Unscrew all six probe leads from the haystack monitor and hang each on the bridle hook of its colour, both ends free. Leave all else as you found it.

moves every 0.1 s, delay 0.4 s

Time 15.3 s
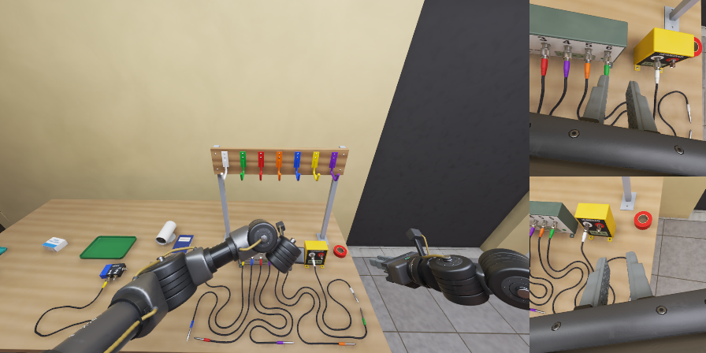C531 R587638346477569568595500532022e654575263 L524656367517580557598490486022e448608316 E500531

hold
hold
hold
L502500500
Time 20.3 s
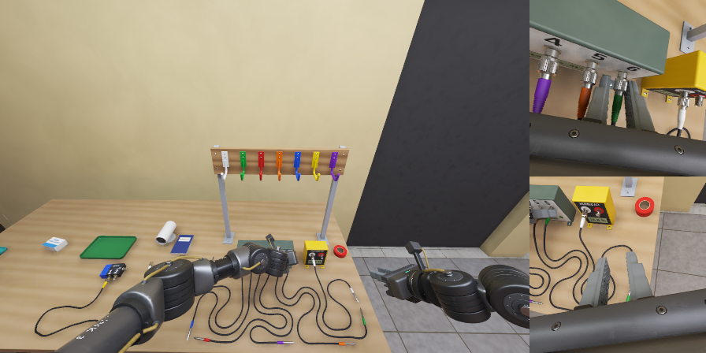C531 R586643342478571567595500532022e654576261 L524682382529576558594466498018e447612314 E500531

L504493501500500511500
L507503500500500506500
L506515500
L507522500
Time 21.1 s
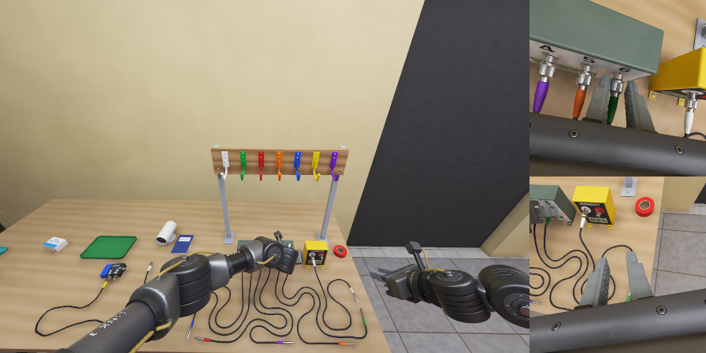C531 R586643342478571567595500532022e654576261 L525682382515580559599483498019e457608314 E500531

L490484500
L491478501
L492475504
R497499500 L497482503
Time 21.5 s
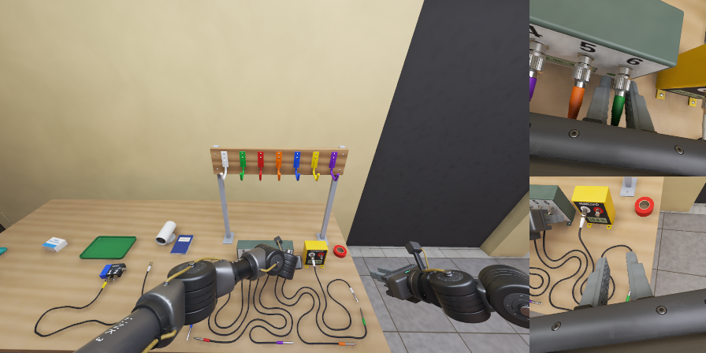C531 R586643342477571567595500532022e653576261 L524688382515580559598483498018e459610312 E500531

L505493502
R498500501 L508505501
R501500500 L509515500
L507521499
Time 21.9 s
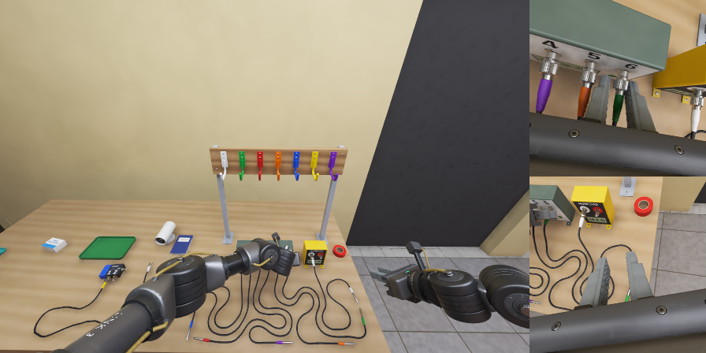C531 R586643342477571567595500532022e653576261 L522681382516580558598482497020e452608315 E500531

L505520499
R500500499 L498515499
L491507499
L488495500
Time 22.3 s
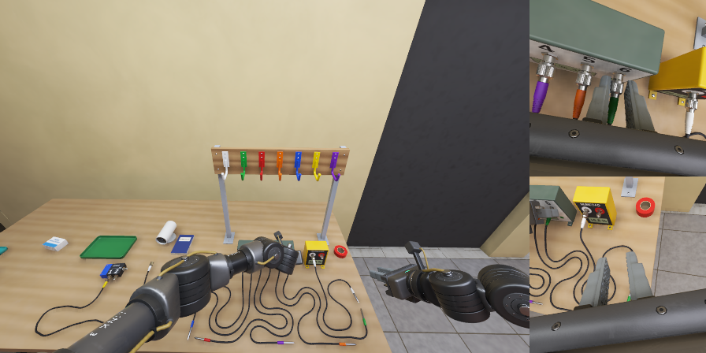C531 R586643342478571567595500532022e654576261 L525682382515580558598483498018e458608314 E500531

L492484500
R499499500 L491477501
L491473503
L497482502
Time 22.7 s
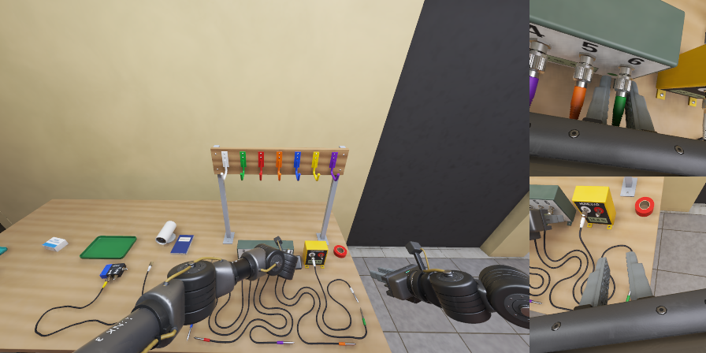C531 R586643342478571567595500532022e654576261 L524688382515580559598483498018e459610312 E500531

L505493502
R498500501 L508505502
R500500500 L509515500
L506522499
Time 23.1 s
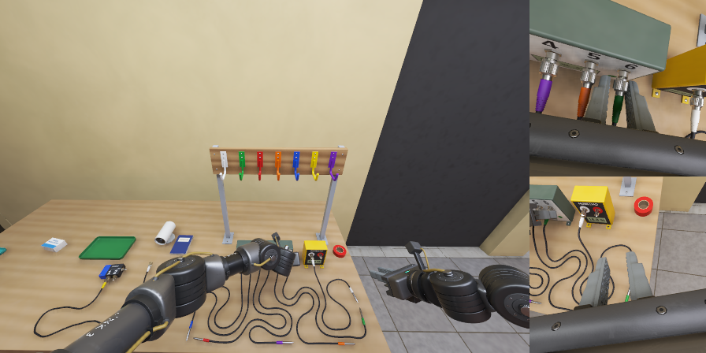C531 R586643342477571567595500532022e653576261 L522681381516580558598482497019e452608315 E500531

L505522499
R501500500 L498515499
L491506499
L488494500
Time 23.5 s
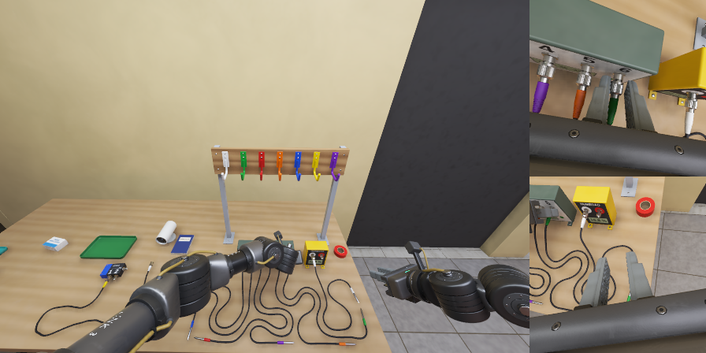C531 R586643342478571567595500532022e654576261 L525681382515580558598483498018e458608314 E500531

L491484500
R498499499 L491477502
L491474504
L498482503
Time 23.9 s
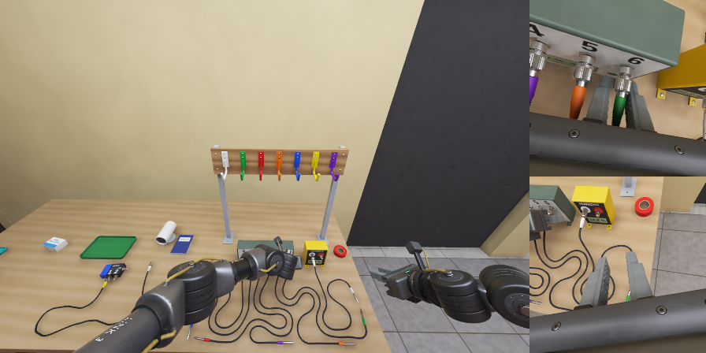C531 R586643342478571567595500532022e654576261 L524688382515580559598483498018e459610312 E500531

R497500501 L505492502
L507497501
R501501500
R502500499
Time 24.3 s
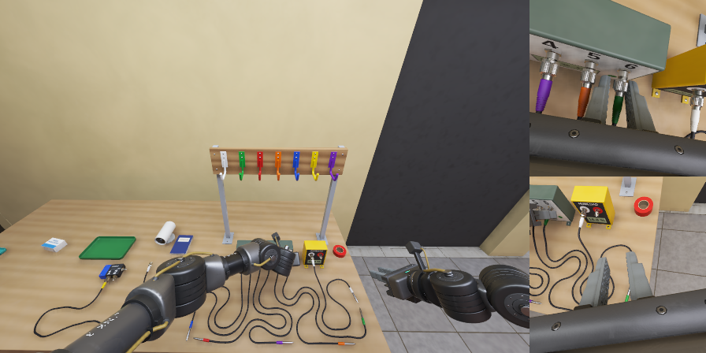C531 R586643342477571567595500532022e653576261 L522681382516580558598482497019e452608315 E500531

hold
R500499499 L503499499
L504503499
L505512500
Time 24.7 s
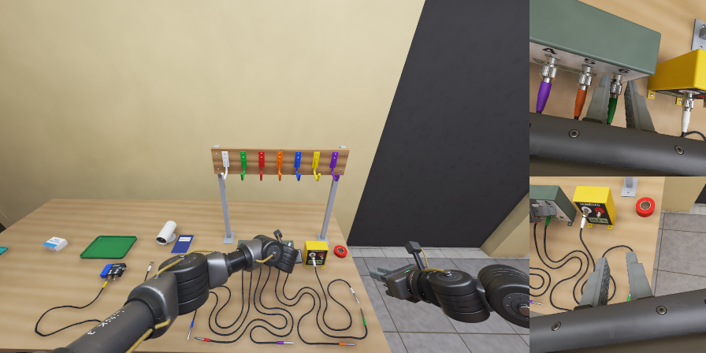C531 R586643342478571567595500532022e654576261 L524679382515580558598483498019e455607315 E500531

L507519500
L507522500
L503519499
R499501501 L494513499
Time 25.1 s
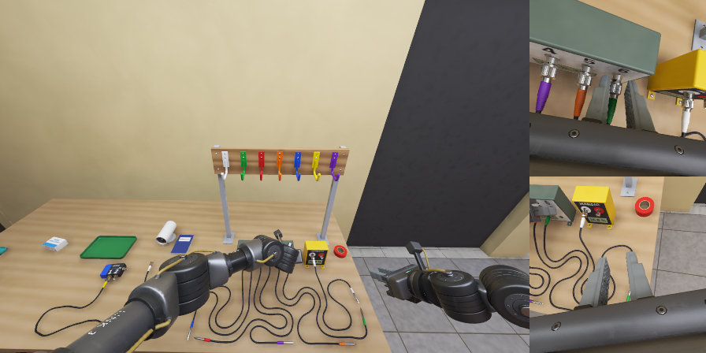C531 R586643342478571567595500532022e654576261 L525679382515580559599483498019e456607315 E500531

R499500501 L489501499
L488489500
L491479501
R499499499 L491475503
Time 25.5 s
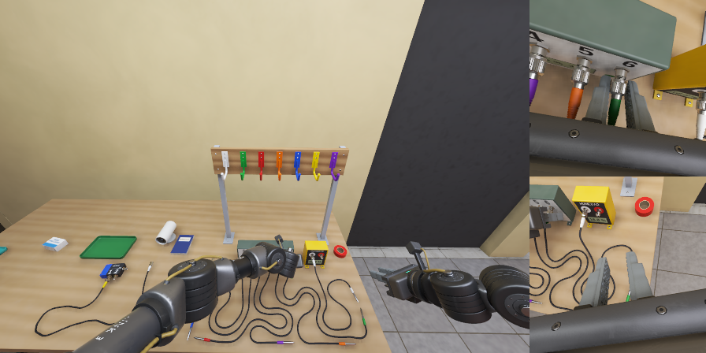C531 R586643342478571567595500532022e654576261 L526687382515580559598483498019e461609312 E500531

R498499499500500500500 L493479502
L502488501
L507499502
R500500500 L509511501
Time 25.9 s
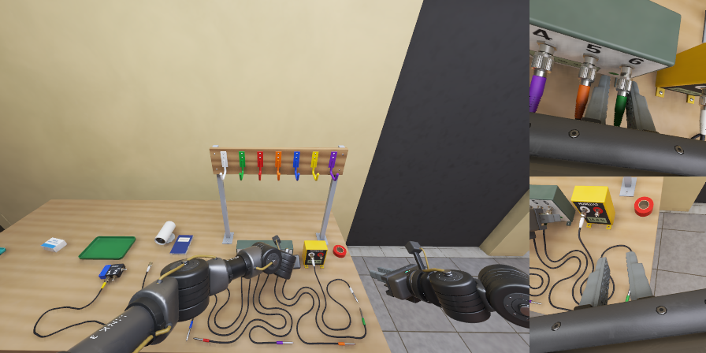C531 R586643342477571567595500532022e653576261 L523685381516580558598482497019e455609313 E500531

L507519500
L506522499
R501500499 L502518499
L494512499
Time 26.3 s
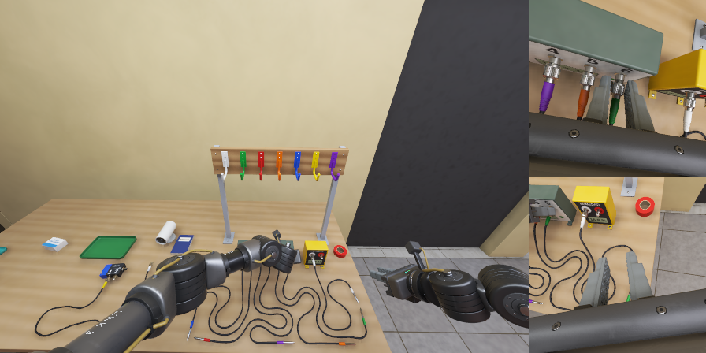C531 R586643342477571567595500532022e654576261 L524680382516580559598482498018e455607315 E500531

L489501499
L489489500
R498499501 L490479502
L490474503
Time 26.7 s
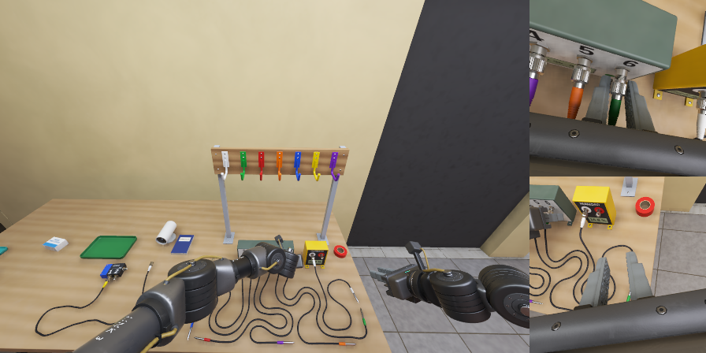C531 R586643342477571567595500532022e654576261 L526687382515580559598482498018e461609312 E500531

L494479503
L503488501
R498500500 L507500501
R500500500 L509511501
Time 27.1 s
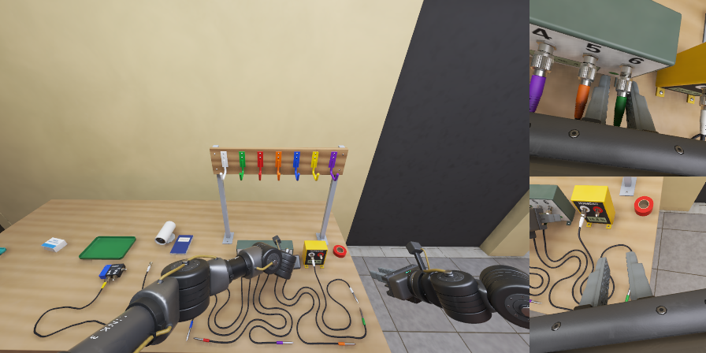C531 R586643342477571567595500532022e653576260 L523685381516580558598482497019e455609313 E500531

L507519500
L506521500
R500500499 L502518499
L494511499
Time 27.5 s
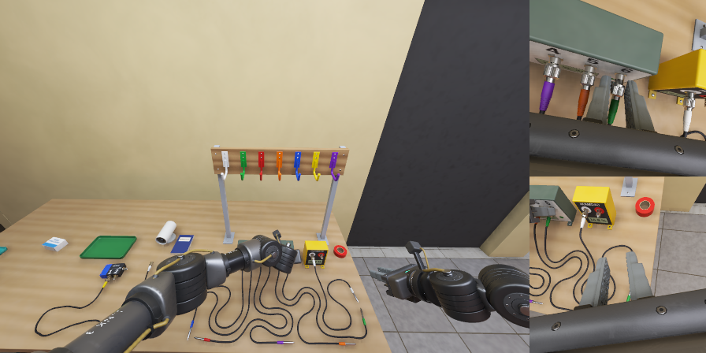C531 R586643342477571567595500532022e654576261 L524679382516580559598482498018e455607315 E500531

R501500499 L489500499
L489489500
R498499500 L490484501
L491485502
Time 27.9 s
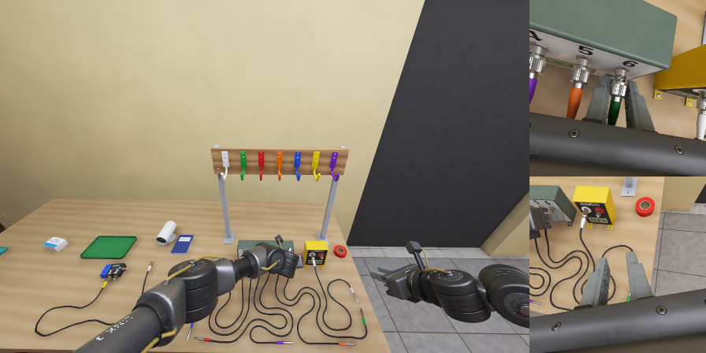C531 R586643342477571567595500532022e654576261 L526687382515580558598483498018e461609312 E500531

L494490502
L498495502
L501499501500499501480
R500500501
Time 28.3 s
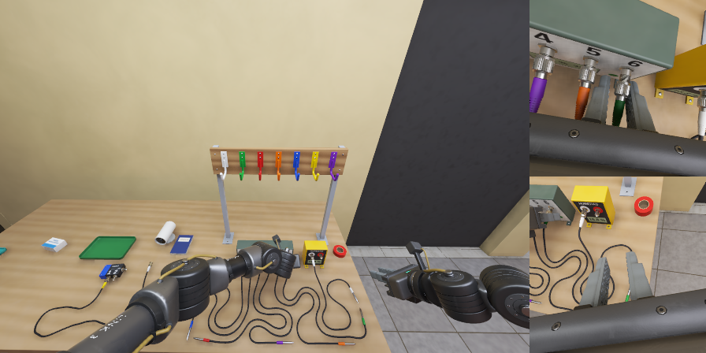C531 R586643342477571567595500532022e653576261 L523685381516580558598482497019e455609313 E500531

hold
R500500500
L498500499
L498500495
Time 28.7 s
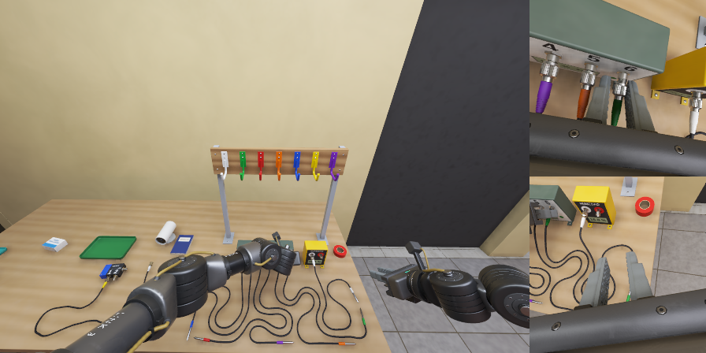C531 R586643342477571567595500532022e654576261 L523682382516579559598482498018e455608314 E500531

L498500494
L497500496500500500500
hold
L499500499
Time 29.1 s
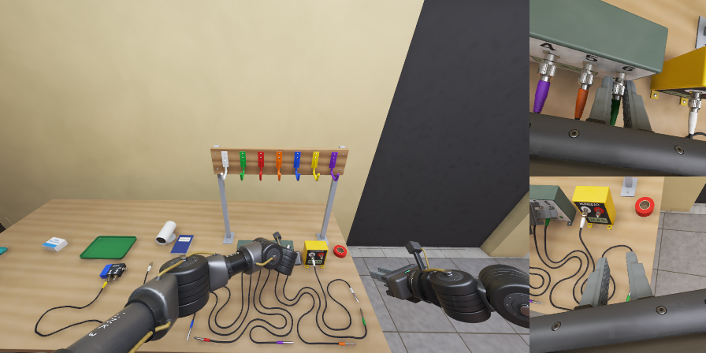C531 R586643342477571567595500532022e654576261 L524682382515579559598483498014e455608314 E500531

hold
L499500498
L499500492
L499497484500501500500
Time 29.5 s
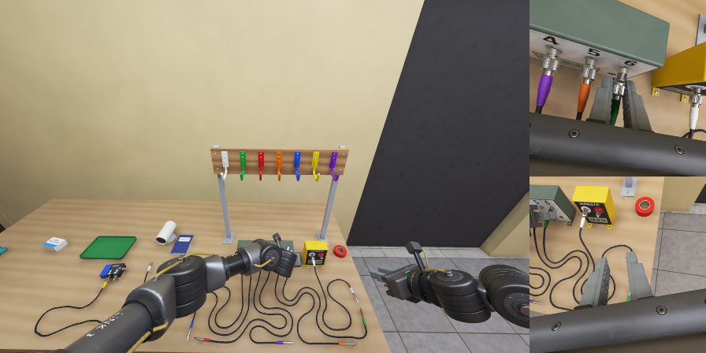C531 R586643342477571567595500532022e654576261 L524682380516579559598482498014e454609314 E500531

L501482476501506501500
L501465473502511502500
L501450477503514502500
L501443485503514501500
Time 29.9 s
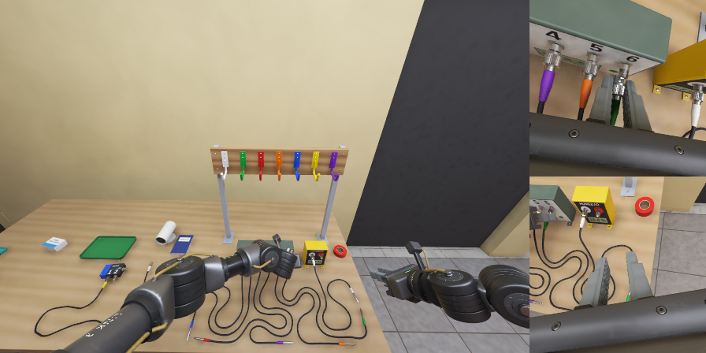C531 R586643342477571567595500532022e654576261 L523682378515580559598483498014e453609314 E500531

L502440494504512500500e485486510
Re500497502 L503437500505509498500
L503437503507507497500
L503435504508507495500
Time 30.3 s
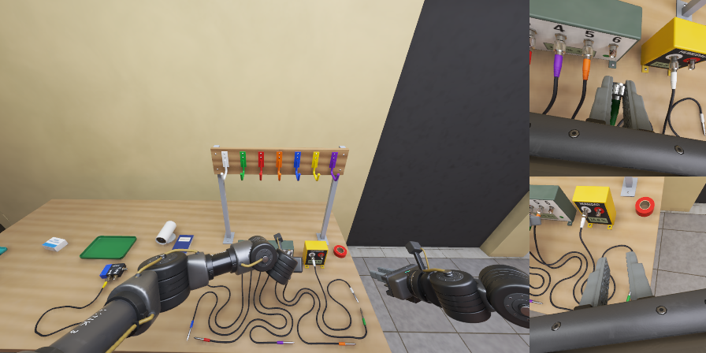C531 R586643342477571567595500532022e654576261 L524668369522578559597485483014e444608317 E500531

L502437504509507494500
L502436505509507493500
L503435506510507492500
L502436507511507492500
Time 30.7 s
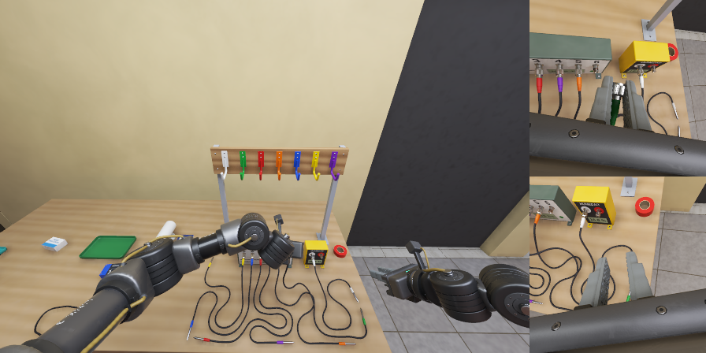C531 R586642342477571567595500532022e654575261 L524644368532572561594484470014e438602320 E500531

L502438506511507492500
L502436506511506492500
L502436506510506492500
L501436507510505492500
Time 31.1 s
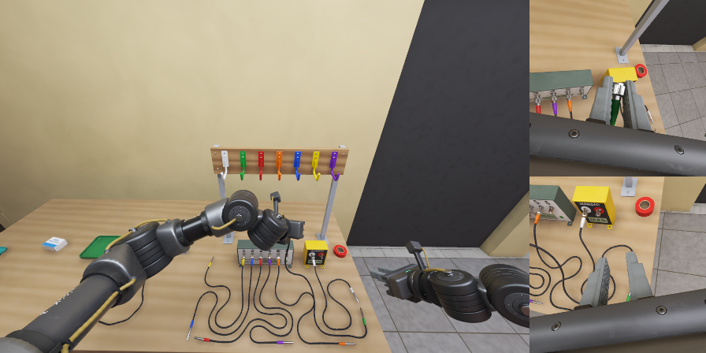C531 R586642342477571567595500532022e654575261 L525619370544561566589480459014e433593324 E500531

L500437507509505492500
L500438506509504492500
L499440506508503493500
L499445505506502494500
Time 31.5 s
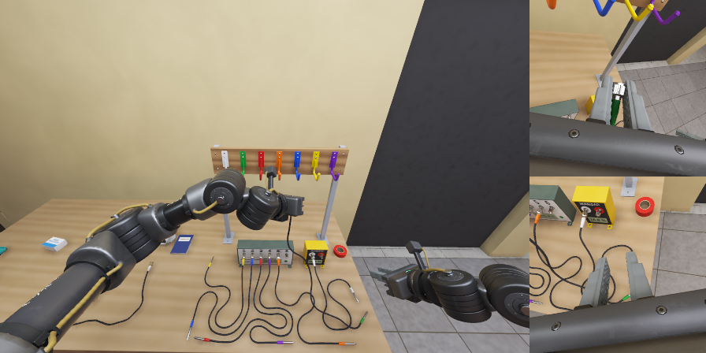C531 R586642342477571567595500532022e654575261 L526594373556546570583477449014e427584327 E500531

L499449505505501493500
L499450506505500493500
L499451507504499492500
L498451507504499492500
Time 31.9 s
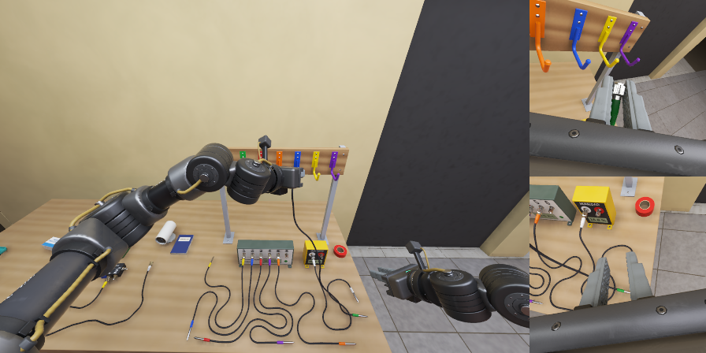C531 R586642342477571567595500532022e654575261 L526570375563532571578476442014e424575328 E500531

L497451507504498491500
L495452507504497492500
L494452508503496491500
L493453509503496492500
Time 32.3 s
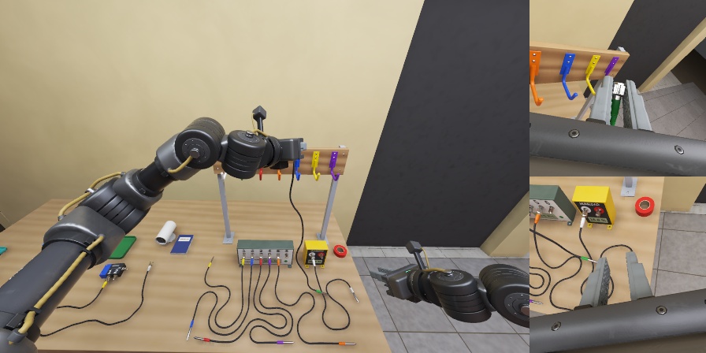C531 R586642342477571567595500532022e654575261 L526551378565521573575471441014e423567330 E500531

L491454509504497492500
L488454509504497493500
L483457508504497494500
L479458507504496494500
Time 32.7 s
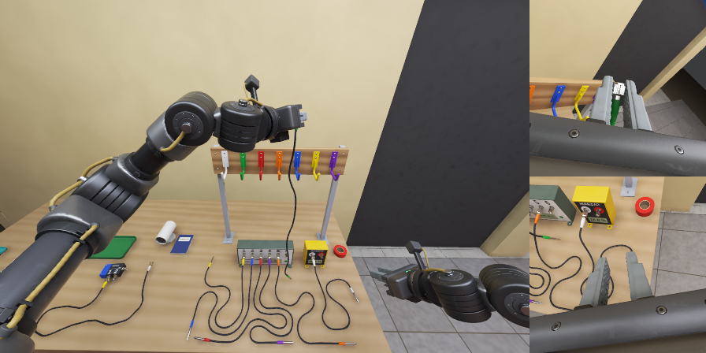C531 R586642342477571567595500532022e654575261 L524532381564511576574465442014e424559330 E500531

L475461507504496494500
L473465507503495494500
L474473506503496496500e490493498
L476481505502496497500
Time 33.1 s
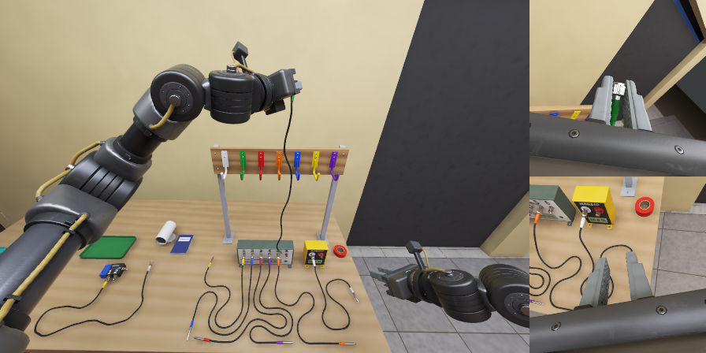C531 R586642342477571567595500532022e654575261 L519514385562501579573462443014e424552330 E500531

L478487504501496498500
L478489503501496498500
L477491502501496499500
L476494501501496499500
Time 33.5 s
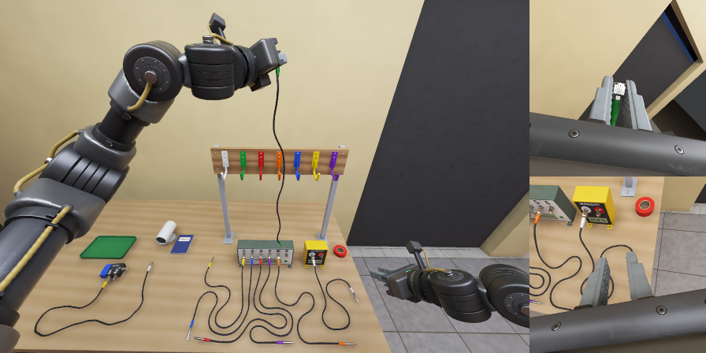C531 R586642342477571567595500532022e654575261 L509502387557494582573459446014e420547329 E500531

L480497500501497499500
L484499501500497500500
L487500501500497500500
L489499500500497500500
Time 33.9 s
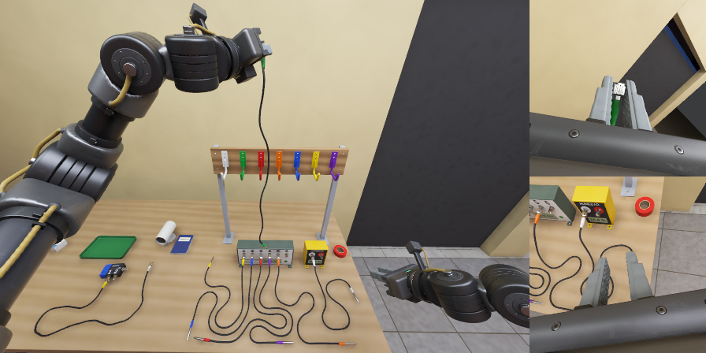C531 R586643342477571567595500532022e654575261 L500498389552491585575458449014e415546328 E500531

L492500500
hold
L499500500
hold
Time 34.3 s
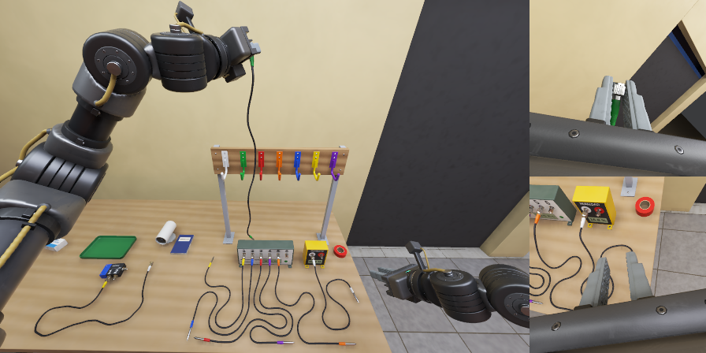C531 R586643342477571567595500532022e654575261 L494498389549491587577458452014e412546327 E500531

hold
hold
hold
L501499499
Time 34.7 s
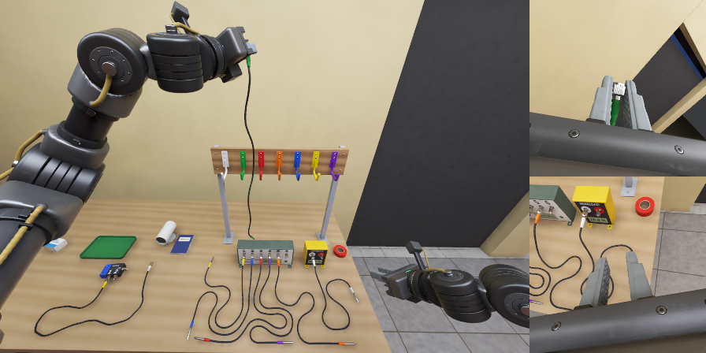C531 R586642342477571567595500532022e654575261 L492498389548491587578458453014e410546326 E500531

hold
hold
L500500500
hold
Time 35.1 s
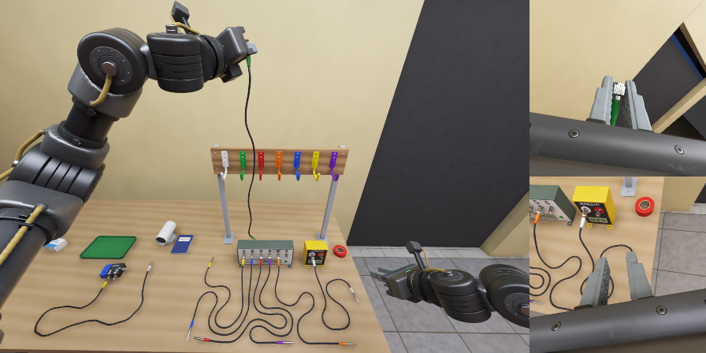C531 R586643342477571567595500532022e654575261 L492498389548491587578458453014e410546326 E500531

hold
hold
hold
hold
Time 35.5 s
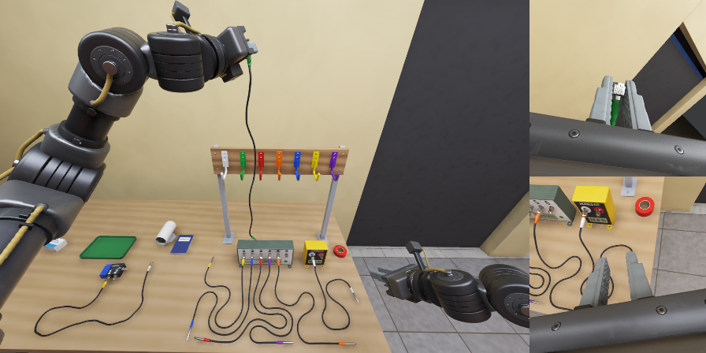C531 R586643342477571567595500532022e654575261 L493498389548491587578458453014e411546326 E500531

hold
hold
hold
hold
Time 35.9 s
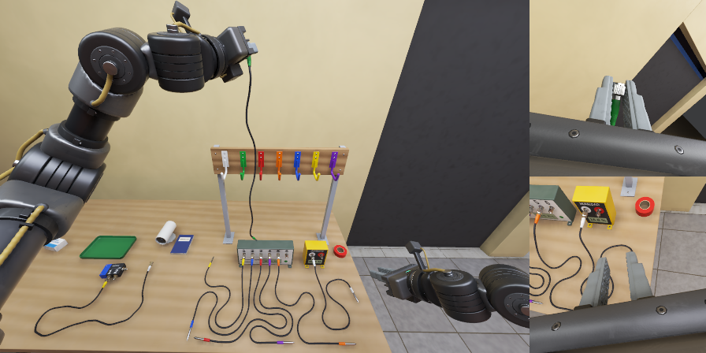C531 R586643342477571567595500532022e654575261 L493498389548491587578458453014e411546326 E500531

hold
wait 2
L497500515
L495500530
L494500542
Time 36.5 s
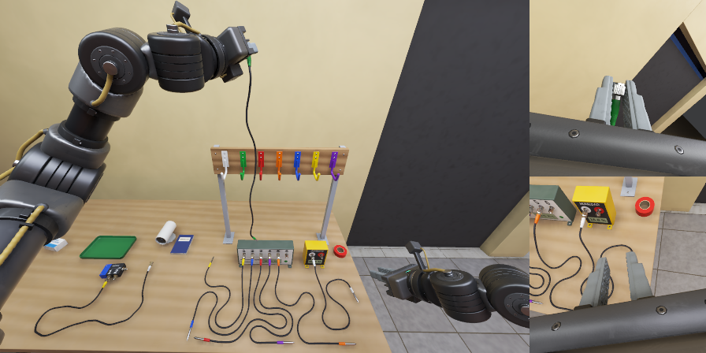C531 R586643342477571567595500532022e654575261 L493498389548491587578458453014e411546326 E500531

L497501543
L500500544
L502499543
L502499543
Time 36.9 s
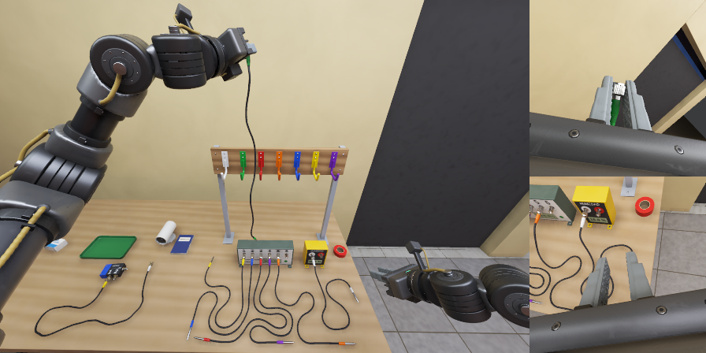C531 R586642342477571567595500532022e654575262 L492497396548491587578458453014e411547327 E500531

L498500542500499500500
L486503540500498500500
L472506536500495500500
L458515526500491501500
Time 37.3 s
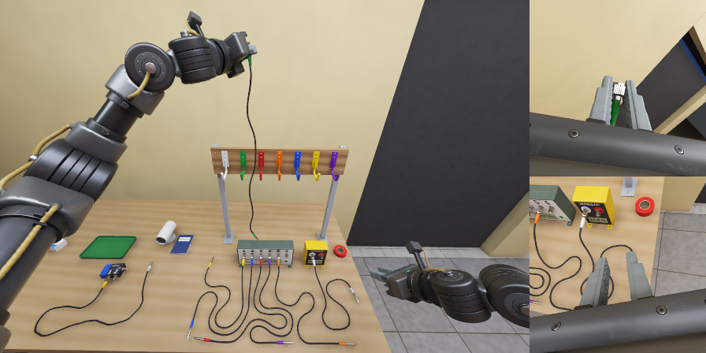C531 R586643342477571567595500532022e654575261 L492498414548491587578458453014e416546327 E500531

L449523517499488501500
L449532510498488499500
L452536507497490497500
L459541505496492495500
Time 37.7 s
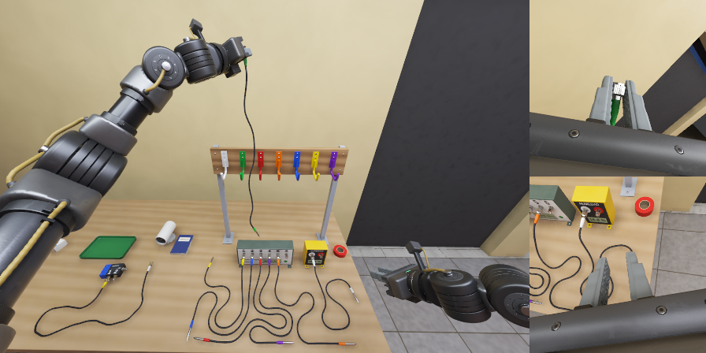C531 R586643342477571567595500532022e654575261 L486499429544491589580458456014e420542328 E500531

L463545503495494495500
L468549500494495494500
L473548498494497494500
L484532498
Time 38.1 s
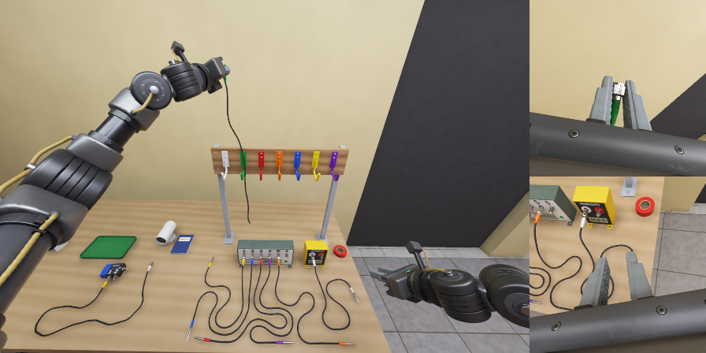C531 R586642342477571567595500532022e654575261 L467512433530494595584456470014e411550327 E500531

L493514499498499499500
hold
hold
hold
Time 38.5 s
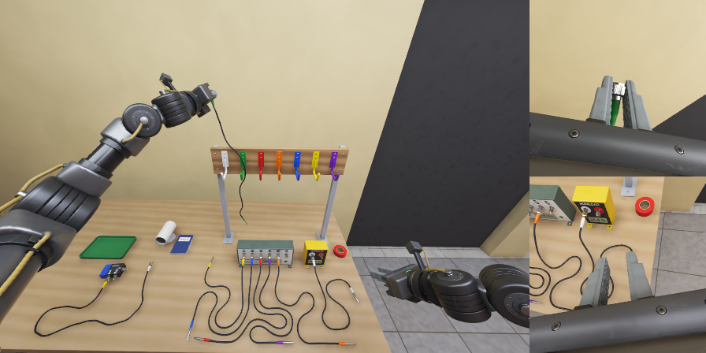C531 R586643342477571567595500532022e654575261 L455530433525499597582447479014e401563324 E500531

hold
hold
L498500500
hold
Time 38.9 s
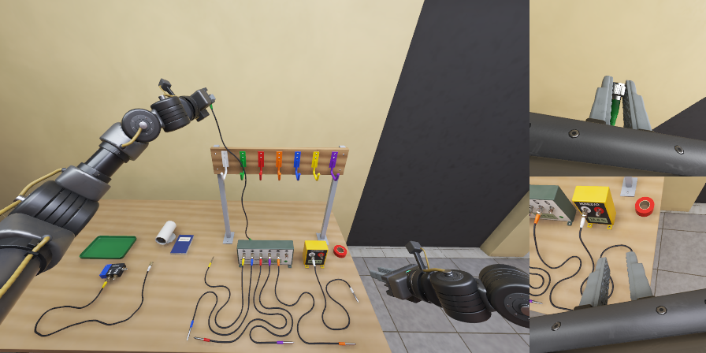C531 R586643342477571567595500532022e654575261 L454532433524500597582447480014e399565324 E500531

hold
L500500500
hold
hold
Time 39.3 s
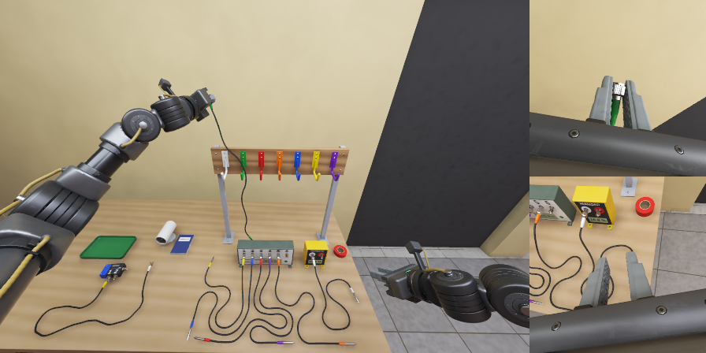C531 R586642342477571567595500532022e654575261 L454532433524500597582447480014e400565324 E500531

hold
hold
hold
hold
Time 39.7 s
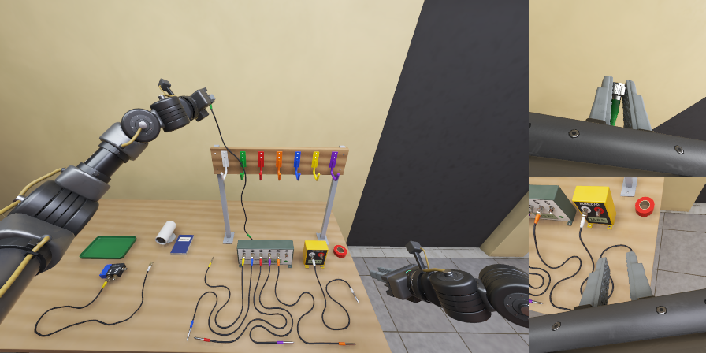C531 R586643342477571567595500532022e654575261 L454532433524500597582447480014e400565324 E500531

hold
hold
hold
hold
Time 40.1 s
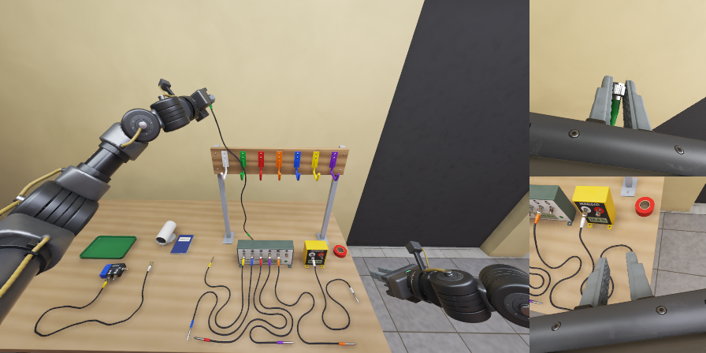C531 R586643342477571567595500532022e654575261 L454532433524500597582447480014e400565324 E500531

hold
L499501477499501498500
L497504455499502496500e473520486
L495508441499502495500e469526482
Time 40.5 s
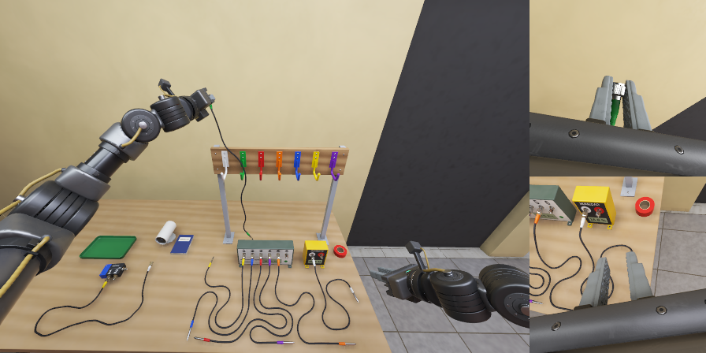C531 R586643342477571567595500532022e654575261 L454532433524500597582447480014e400565324 E500531

L494511440498502494500e470523481
L495515442497502494500
L497518444497502493500
L498524446497502492500
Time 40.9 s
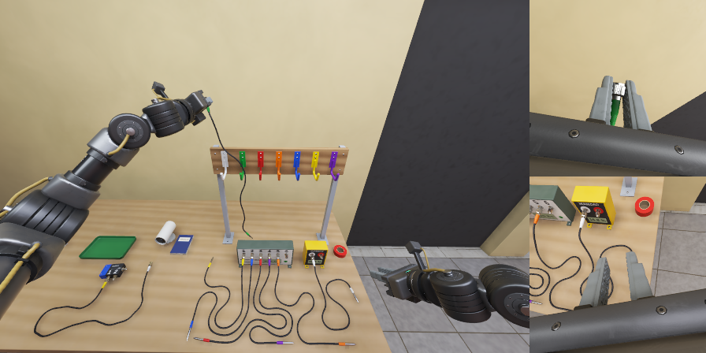C531 R586643342477571567595500532022e653575261 L453533425525500597581445479014e394568321 E500531

L498527448496502492500
L497532450495502491500
L497535453495501490500
L499543458494501489500
